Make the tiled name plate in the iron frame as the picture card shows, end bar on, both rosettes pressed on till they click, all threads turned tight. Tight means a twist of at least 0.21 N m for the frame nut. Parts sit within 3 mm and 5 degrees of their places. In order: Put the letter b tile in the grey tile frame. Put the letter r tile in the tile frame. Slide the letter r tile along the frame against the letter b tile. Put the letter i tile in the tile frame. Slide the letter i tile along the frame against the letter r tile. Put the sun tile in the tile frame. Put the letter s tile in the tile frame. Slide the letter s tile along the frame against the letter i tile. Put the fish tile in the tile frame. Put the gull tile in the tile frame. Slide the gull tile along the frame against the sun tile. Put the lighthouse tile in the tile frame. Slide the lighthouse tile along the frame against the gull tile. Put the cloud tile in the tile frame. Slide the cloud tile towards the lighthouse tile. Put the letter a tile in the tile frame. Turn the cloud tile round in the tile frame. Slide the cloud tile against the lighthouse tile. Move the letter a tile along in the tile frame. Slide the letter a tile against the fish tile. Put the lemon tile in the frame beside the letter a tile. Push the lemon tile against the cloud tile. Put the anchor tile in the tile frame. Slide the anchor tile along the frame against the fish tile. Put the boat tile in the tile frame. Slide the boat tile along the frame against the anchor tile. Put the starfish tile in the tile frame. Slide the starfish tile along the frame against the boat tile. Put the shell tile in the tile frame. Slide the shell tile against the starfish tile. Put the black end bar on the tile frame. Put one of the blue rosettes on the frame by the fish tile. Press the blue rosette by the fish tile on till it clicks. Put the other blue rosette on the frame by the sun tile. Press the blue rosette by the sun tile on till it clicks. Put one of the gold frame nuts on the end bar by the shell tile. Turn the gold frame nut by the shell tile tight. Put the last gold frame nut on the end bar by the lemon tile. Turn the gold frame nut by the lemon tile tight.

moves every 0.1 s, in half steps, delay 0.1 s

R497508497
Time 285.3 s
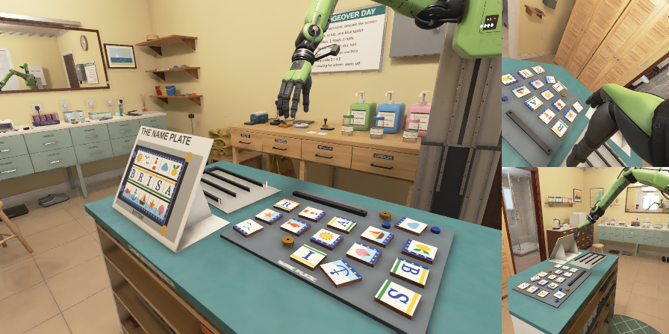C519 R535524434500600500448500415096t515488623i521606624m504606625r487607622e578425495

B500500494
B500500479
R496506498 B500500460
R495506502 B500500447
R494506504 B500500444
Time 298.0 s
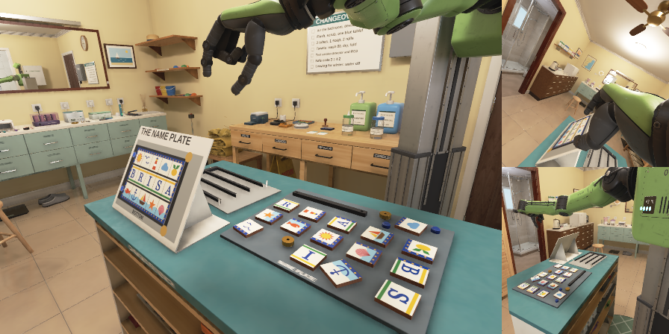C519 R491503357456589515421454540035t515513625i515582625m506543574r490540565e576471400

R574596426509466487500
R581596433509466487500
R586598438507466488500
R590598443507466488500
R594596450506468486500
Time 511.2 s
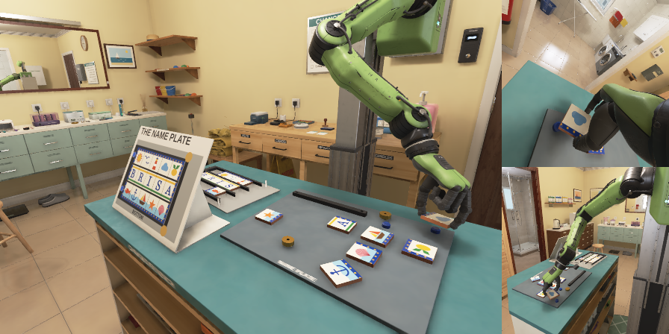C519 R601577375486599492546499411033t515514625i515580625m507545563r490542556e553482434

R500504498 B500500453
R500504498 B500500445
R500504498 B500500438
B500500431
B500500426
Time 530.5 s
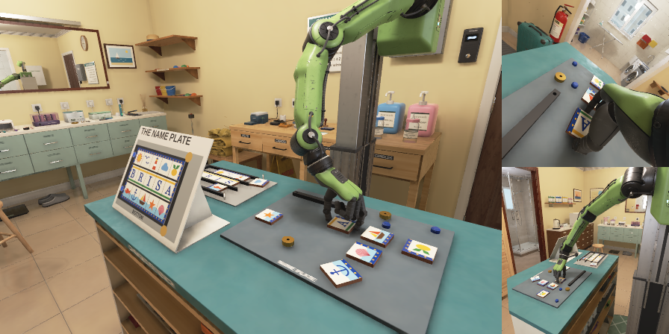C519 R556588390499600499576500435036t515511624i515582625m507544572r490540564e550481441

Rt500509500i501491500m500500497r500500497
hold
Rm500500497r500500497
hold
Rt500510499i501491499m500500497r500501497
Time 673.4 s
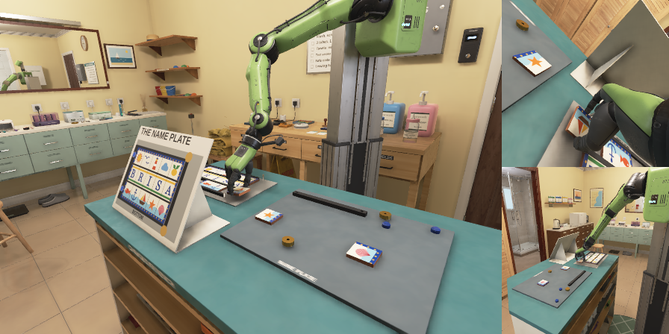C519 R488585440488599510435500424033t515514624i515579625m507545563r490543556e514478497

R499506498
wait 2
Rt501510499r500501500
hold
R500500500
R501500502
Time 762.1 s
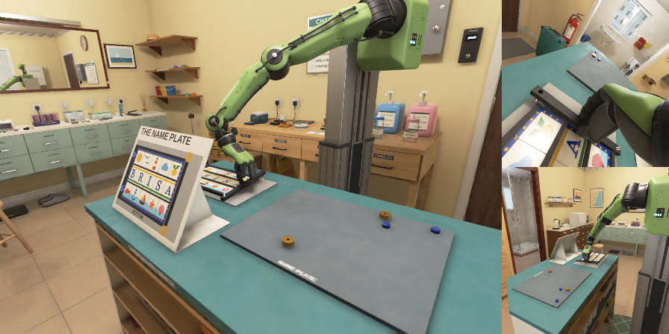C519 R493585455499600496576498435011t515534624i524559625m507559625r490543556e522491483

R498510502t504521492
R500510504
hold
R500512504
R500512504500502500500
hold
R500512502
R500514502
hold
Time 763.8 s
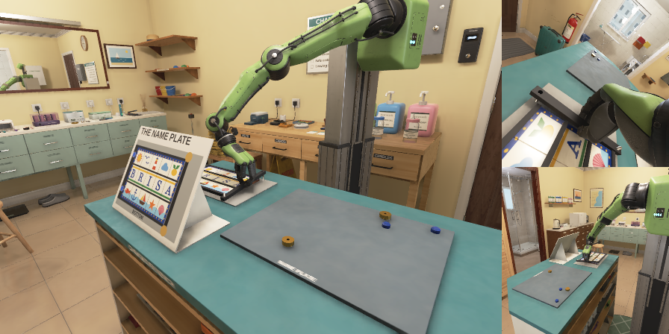C519 R493585455500600497576498435010t515534624i524559625m507559625r490543556e523491483

R500504502502500498500t505521492i498491497m498489495
hold
hold
hold
hold
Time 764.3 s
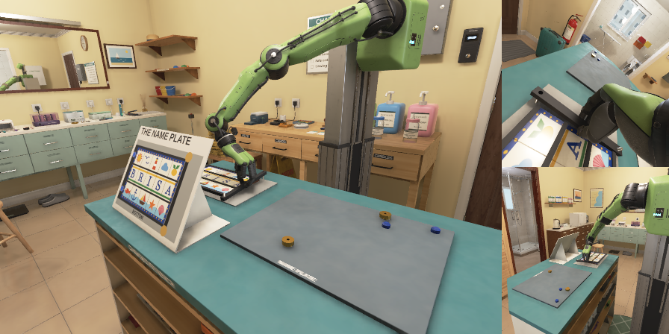C519 R493585455501600498576498435011t515534624i524559625m506559625r490543556e522490483

hold
R498502502502502498500
R498500502
R498500502502502498500
R498500502
hold
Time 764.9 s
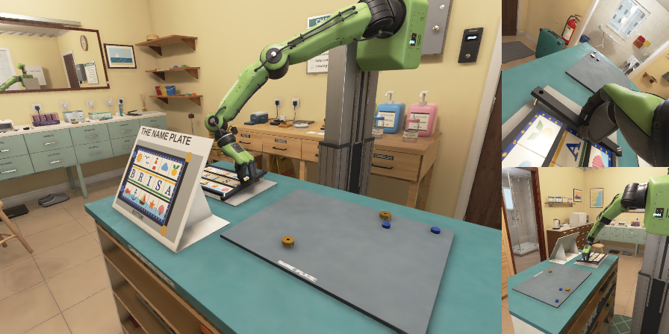C519 R494585455502600499575498434011t515534624i524559625m505559625r490543556e522490482

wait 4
R496506504
R496508506500500502500
R496508506498498502500
R496508504
hold
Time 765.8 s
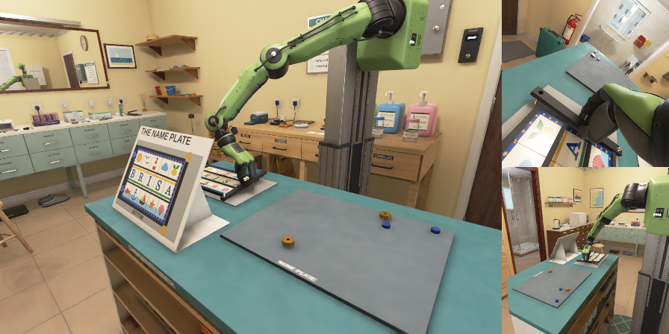C519 R493585455501600499576498435011t515534624i524559625m505560625r490543556e522490482

hold
R498506504500500500500
hold
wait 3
R496506504498500500500
R496508504498500502500
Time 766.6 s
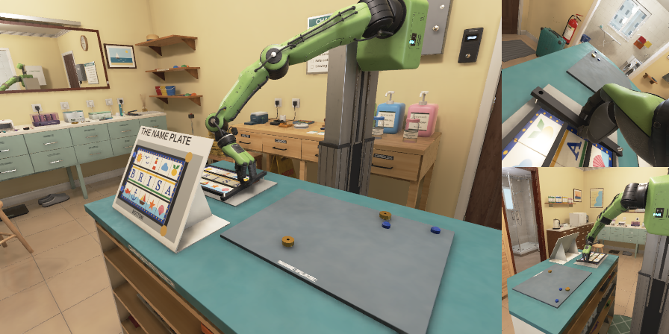C519 R494585455501600498576498435011t515534624i524559625m505559625r490543556e522490483

R496510504
R496510502
R496510502498500500500
R496508502498500500500
hold
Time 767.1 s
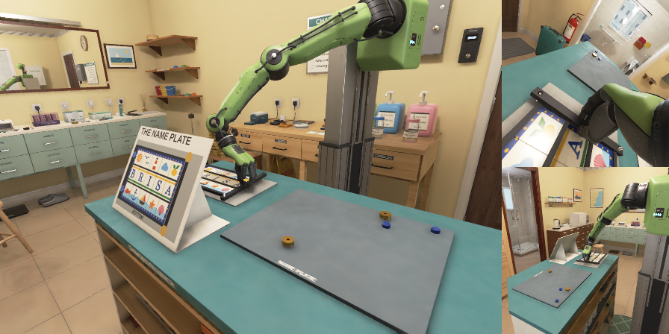C519 R493586455499600496576498435011t515534624i524559625m506560625r490543556e522491483

hold
Rt502510497i499495498m500494497
Rt500499500i500499500m500499500
Rt500498500i500501500m500501500
R496510502t500497500i500502500m500502500
Rt500496500i500504499m500503499
R496508500t501493501i500506500m500506500r500499502
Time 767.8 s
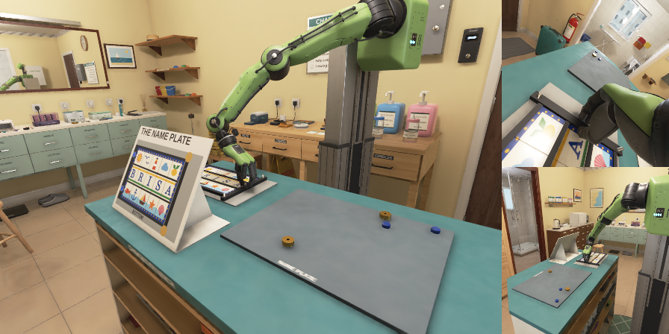C519 R494586455499600496576498435013t514533623i524561625m506561626r490543556e523491483

Rt501491501i500505500m500505500r500499505
Rt501491501r500499505
Rt501491501r500499506
Rt501492501r500499505
R494504500r500499504
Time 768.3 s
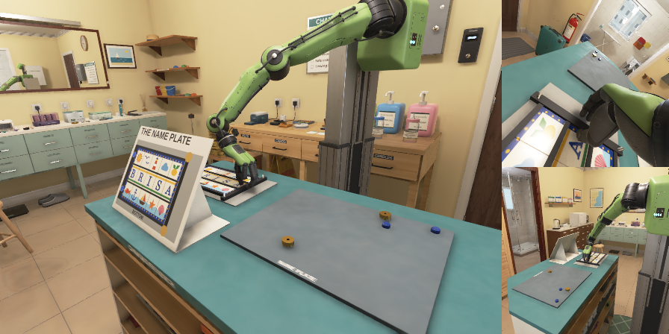C519 R494586455499600496576498435025t515527623i524567625m506567626r490542562e523491483

R494496500502498496500t501494502m501500500r500499502
R494482498502496492500t500497501
R494466498502494488500t499504500
R494462498504494486500t499506499
R496470500504496490500
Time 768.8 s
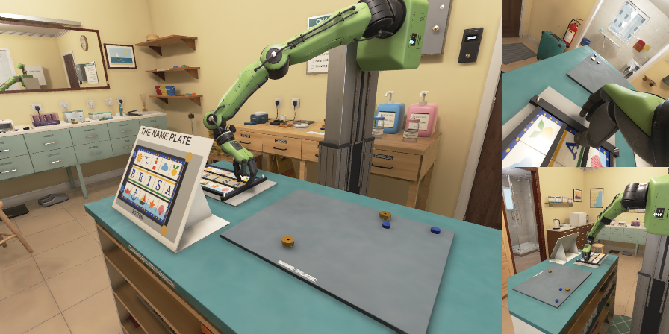C519 R493582455504600497577495437031t515521625i524567625m507567626r490540566e522490482

R496484498502498494500
hold
hold
hold
hold
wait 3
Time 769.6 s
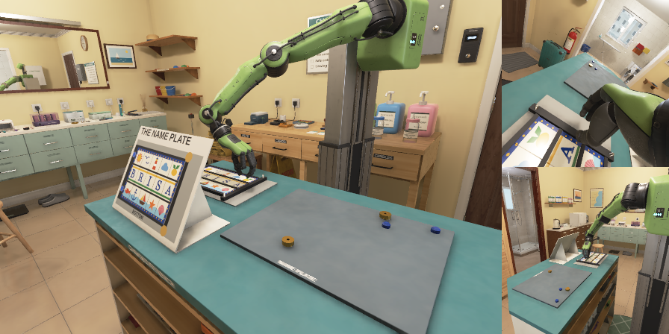C519 R493577455509600499578492438026t515526624i524567625m507567626r490540566e522488481

R494504498
R492502496
R492502494
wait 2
R496506500
Rt500499501i500503501m500499499
Rt500490502i499513503m499490492
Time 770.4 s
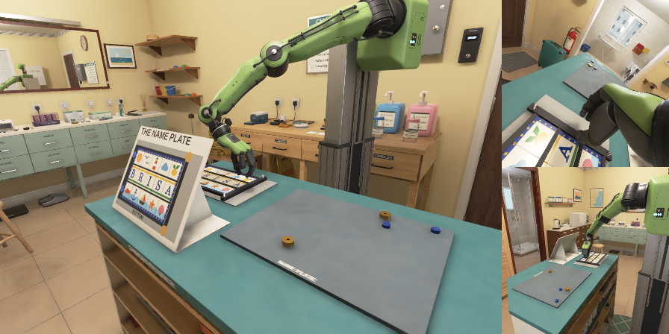C519 R493576455509600499578493438026t515526624i524567625m507567626r490540566e522488480

Rt500476502i497526502m498481476
Rt500468499i495531498m499478459
Rt500472497i494525496m499487463
Ri496514496m501496475
Ri496506498m501500489
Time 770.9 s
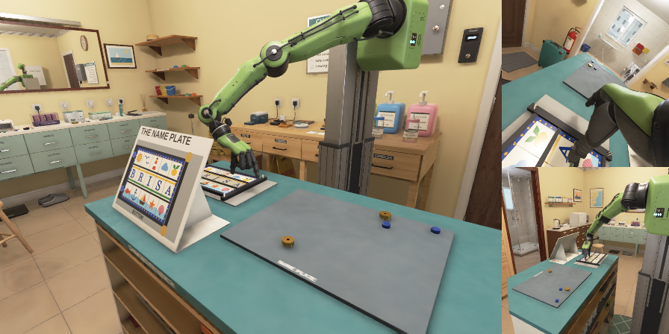C519 R493576455509600499578493438066t515492624i518603625m505543582r490540566e522488480

hold
hold
R498506496t500502501i499499501
R502508482t501513501i500491502
R509510460t501515501i500489502
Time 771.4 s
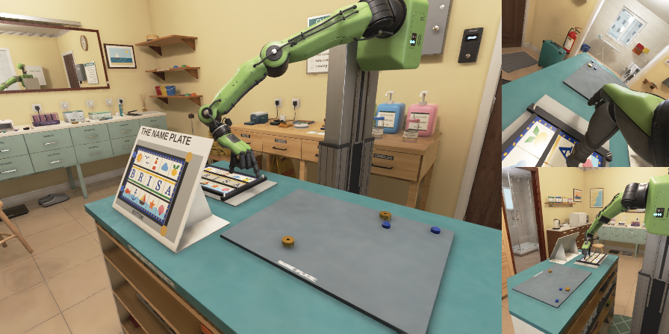C519 R493576454509600499578492438070t515489623i515605624m506543575r490540566e522488480

R522512423502500498500t500512501i500484497
R538512393504500498500i500487493
R551510375506500498500i500488486
R561506371506500498500t500500497i501489485
R571504374506502498500t500504494i501490490
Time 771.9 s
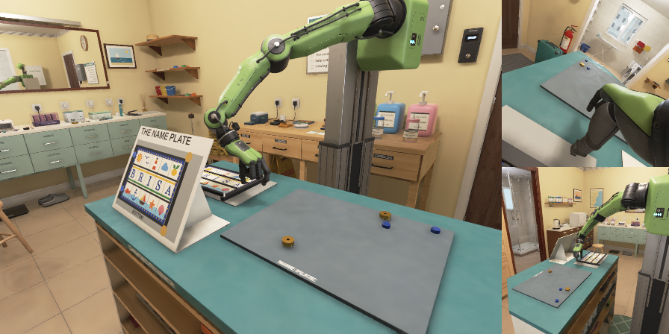C519 R503577431510599502578493438044t515504625i515582615m506543575r490540566e521485470

R581504382506504498500t500508487i501490496
R594508394508508496500t501511483i501496499
R604512410512512496500t501510487i501496500
R609522437516518498500t501510493i500498500
R603530468518522500500t500503500i500498500
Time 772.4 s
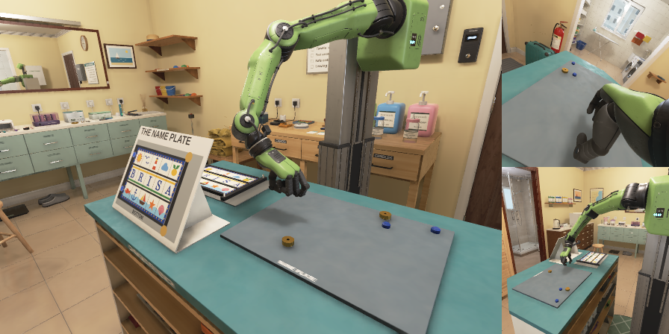C519 R527577405513599510573497432025t516517608i517571608m506543575r490540566e523478455

R574532496514522502500t500503499i501494498m501500498r500500499
R538528511510516502500t500503499i500499500m501500500r500500501
R512520512i500501500
R502514502502502500500t501503500r500500501
hold
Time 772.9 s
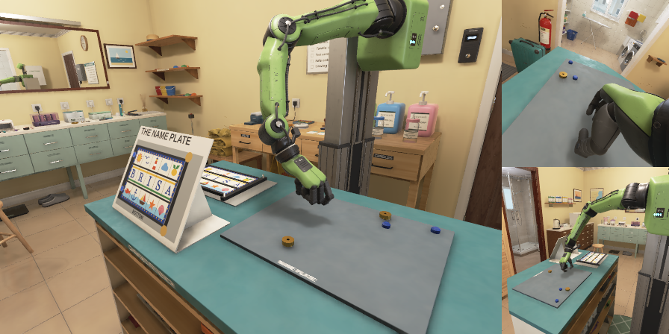C519 R541582406514597518563505423018t516523606i517569607m507543574r490540566e524475452

hold
hold
hold
B500500502
R500510496 B500500511
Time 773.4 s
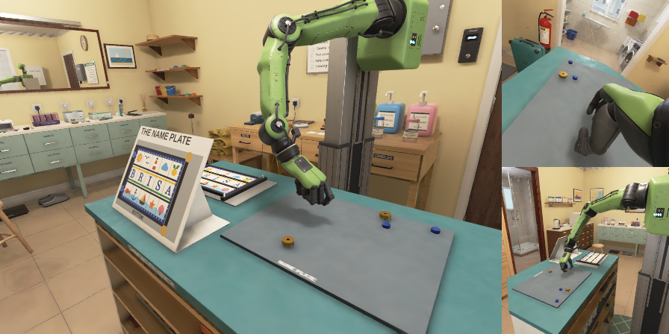C519 R541582406514597518563505423017t517524607i517570607m507543575r490540566e524475452

B500500527
R504510494 B500500546
R504508492 B500500559
B500500564
B500500560
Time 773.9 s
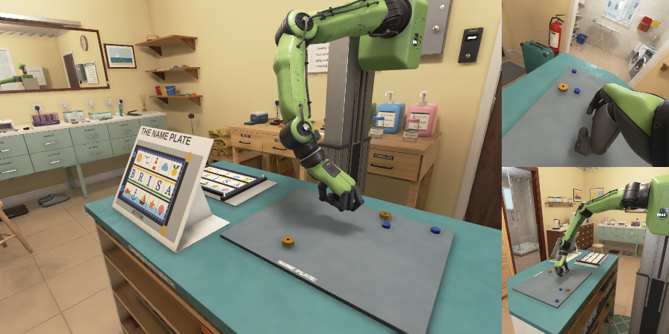C519 R558582395511597520573505432017t517524607i517570607m507543575r490540566e533475441

R500510498 B500500550
B500500534
R497510497
R495510497
hold
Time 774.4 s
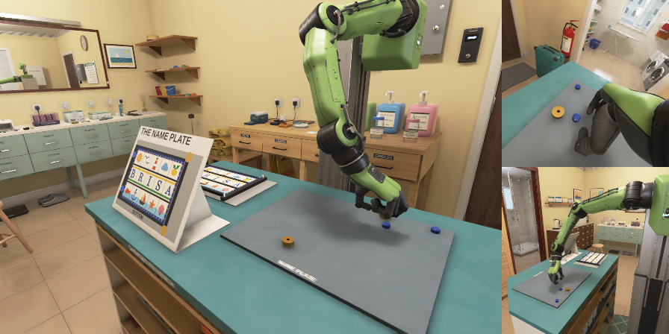C519 R575582387508597521581506442017t517524607i517570607m507543575r490540566e546475427

R499510498
hold
hold
hold
hold
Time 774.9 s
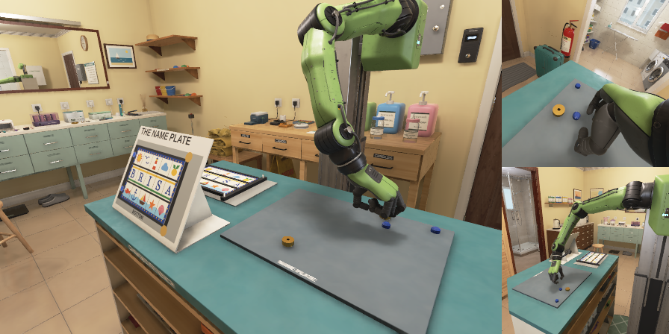C519 R574582387509597521581505442017t517524607i517570607m507543575r490540566e546475428

hold
hold
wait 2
R509518498499510498500
R521528499497520497500
R533536500495528495500
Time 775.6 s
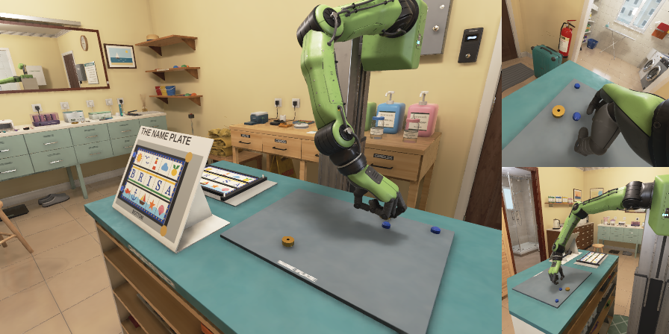C519 R575583387511597520579504438017t517524607i517570607m507543575r490540566e545476428

R539538499493528496500
R529536499491520502500
R515532497489508510500
R505528497489502512500
R503522497492500508500
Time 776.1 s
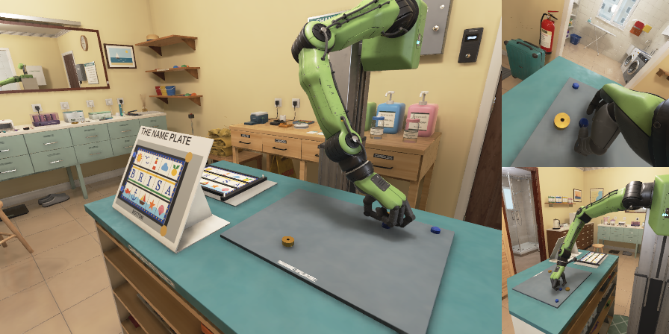C519 R581590388511599511568500426017t517524607i517570607m507543575r490540566e543483435

R501516496495500505500
hold
hold
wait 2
R505512497497500503500
R507516498495500505500
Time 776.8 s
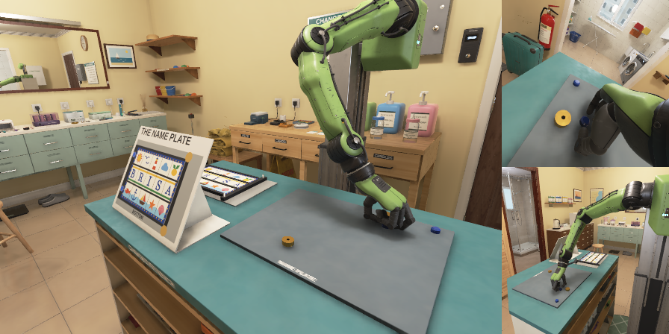C519 R581591388508599507567500426017t517524607i517570607m507543575r490540566e543485437

R507516498494500507500
R503516497495500505500
R503512497497500503500
hold
R501510496
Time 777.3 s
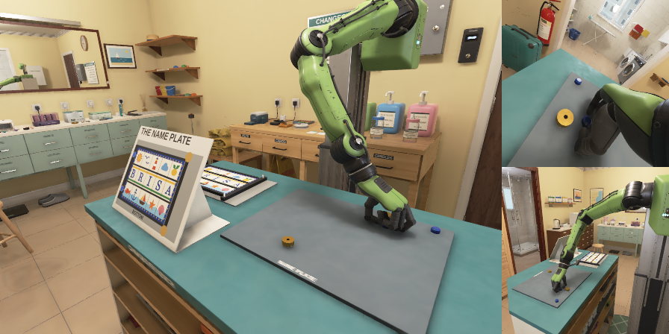C519 R582592388504600503567500426017t517524606i517570607m507543575r490540566e542486438

hold
R501510496
Rt499500500
Rt500504500i500496501
Rt500505500
Ri500495500
Ri500495500
Ri500495500
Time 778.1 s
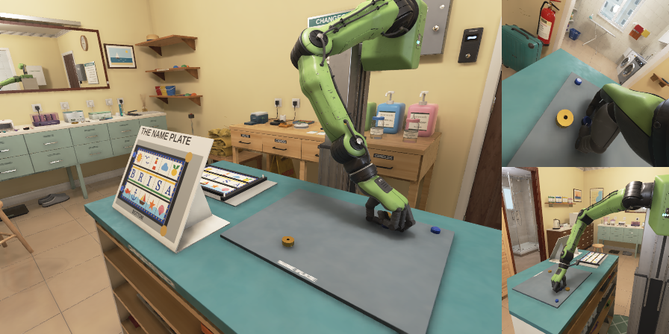C519 R582592387504600503568500426011t517528606i517566608m507543575r490540566e542486438

Rt500502500i500495500
Rt500502500i500495500
Rt500503500
Rt500501499i500499499m499500499r500500499
Rt500503498i500497498m500500497r500500497
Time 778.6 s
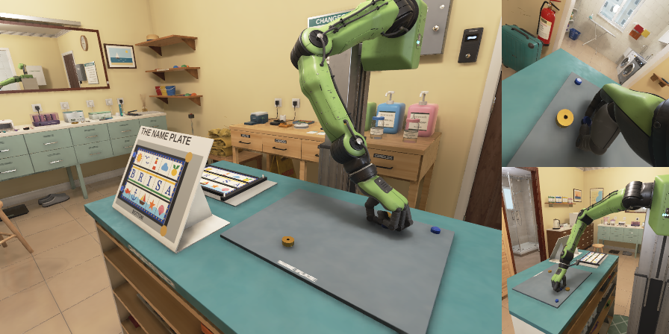C519 R582592387504600503567500426007t517530606i518561608m507543575r490540566e542486438

Rt501504498i501496498
Rm500500497r500500497
Rt500504499i501494499m500500497r500500497
Rm500500497r500500497
Ri501494498m500500497r500500497
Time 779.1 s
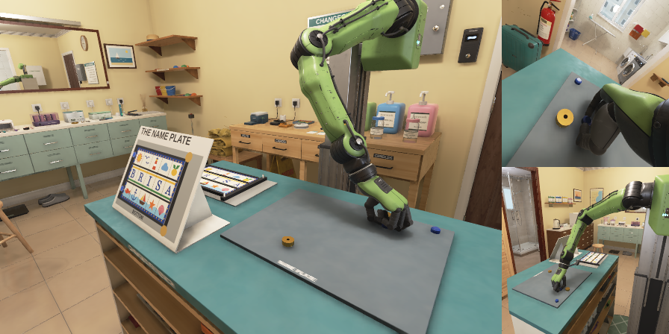C519 R582593387504600503567500426005t518532606i518561607m506543571r490540562e542486438

hold
R499504496504498501500t500504498m500500497r500501497
R499494494508496502500
R502484492512494501500m500500497r500501498
R504478491516494502500
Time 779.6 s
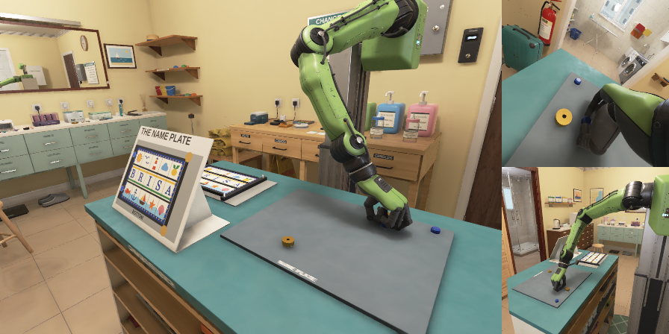C519 R581591387503600505568502427005t518532606i518561608m507543566r490541558e543484436

R502482482512494501500m500501498r500501499
R496484466504492501500
R480482438494490499500
R465474417486488497500m500501499r500501499
R435476422486490497500
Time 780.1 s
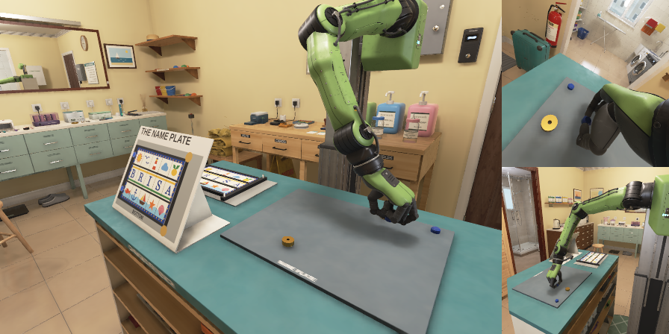C519 R581585383502599512572507431006t518532606i518561608m506544564r490542557e546476427

R409484445488494499500
R396504489494500501500
R402520523500506500500
R426526533504506501500
R453520524501504502500
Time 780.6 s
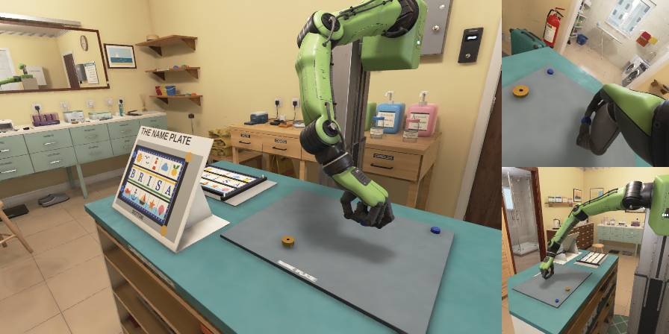C519 R558581372503600504575500434006t518532606i518561608m506545563r490543556e545479430

R479514509501502502500
hold
R499508496
hold
hold
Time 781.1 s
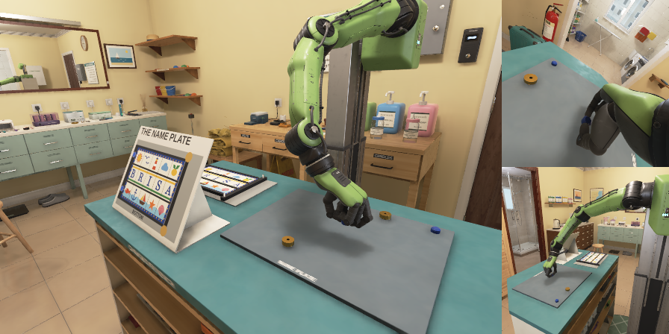C519 R552582376502600505574502432006t518532606i518561608m506545563r490543556e544481433

hold
B498500500
B494500500
B487500500
B479500500
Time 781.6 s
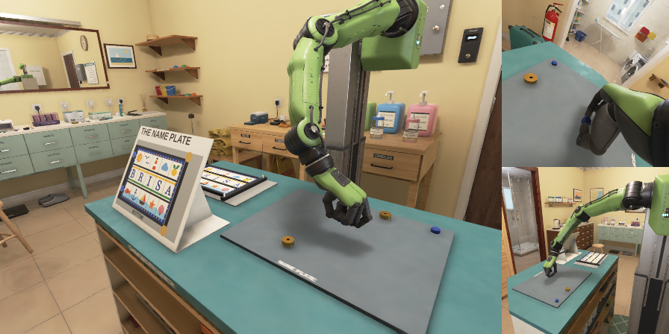C519 R552582376502600505574502432006t518532606i518561608m506545563r490543556e543481433

B471500500
B465500500
B459500500
B453500499
B446500499
